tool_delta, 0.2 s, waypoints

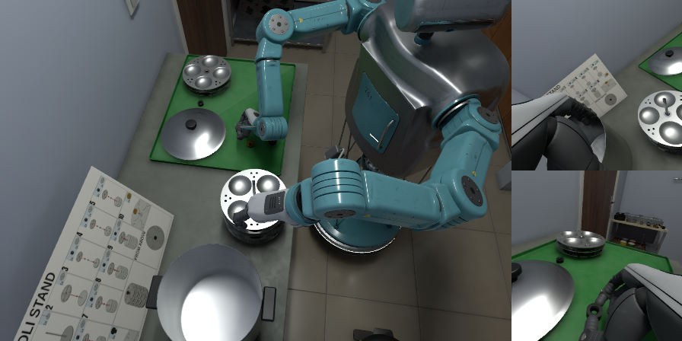R -79 942 726, -54 84 5, 8 0 100, 8, tips 18 30 107, 18 62 108, 7 43 67. L 22 620 260, 12 99 8, 99 -11 -11, 96, tips 15 12 123, 21 -106 124, 4 -106 125. Base. Camera 989, -2 86 52, 100 2 0

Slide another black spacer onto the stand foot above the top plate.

R511466467509500486492t500504498i501493497m500500499 L499500500 B500500500
